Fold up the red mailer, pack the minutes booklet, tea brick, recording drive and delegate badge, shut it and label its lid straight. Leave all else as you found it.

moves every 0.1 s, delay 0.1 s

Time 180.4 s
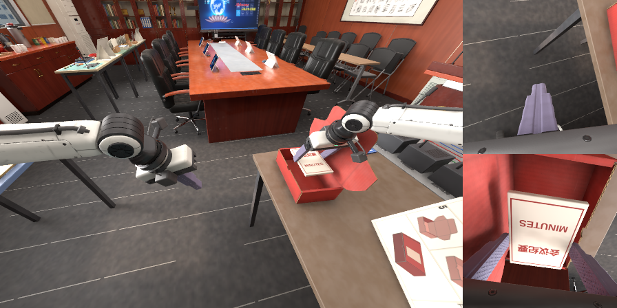C542 R576610359501591541401505490104e618530272 L472602321532591528594466506000e382530273 E496542

R499500500
hold
hold
hold
R499500499
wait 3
R500509500
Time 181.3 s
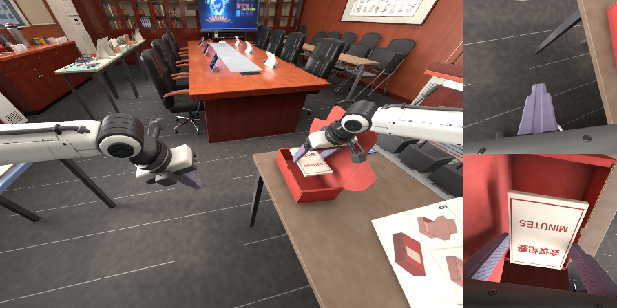C542 R576610359501591541401505491104e618530272 L472602321532591528594466506000e382530273 E496542

R500520500e497503504
R500533500e495506507
R500541501
R500542500
R500536499500500500500
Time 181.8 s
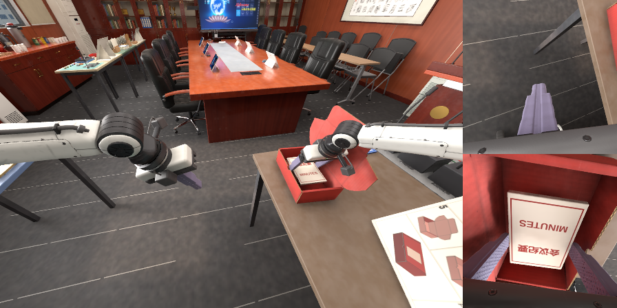C542 R576626359501591541401505491104e616533275 L472601321532591528594466506000e382530273 E496542

R499523499
R500512500
hold
hold
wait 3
R500499500
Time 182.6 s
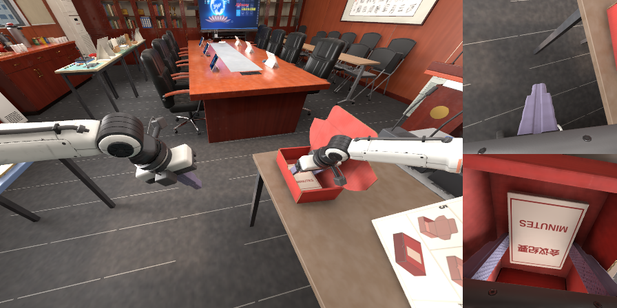C542 R576635359501591541401505491104e614538277 L472601321532591528594466506000e382530273 E496542

hold
hold
R501500500500500500514
R501500500500500500511
R500500500
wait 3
